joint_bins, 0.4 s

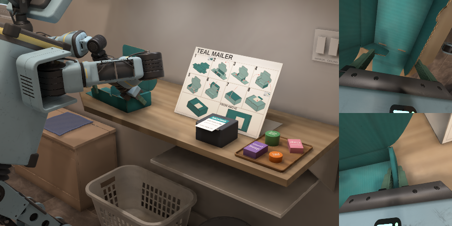R joints 118 28 -111 110 40 -73 101, 576 -111 30, 67 -4 -74, -7 -100 0, 14. L joints 108 27 -83 95 74 -90 -25, 549 101 64, 16 -2 -99, -99 4 -16, 108. Torso joints 404. Base. Camera -672 -1470 738, 67 64 -38, 68 -73 -2

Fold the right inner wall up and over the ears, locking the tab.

129 126 128 126 130 122 128 10 128 128 128 128 128 128 128 251 128 128 128 128
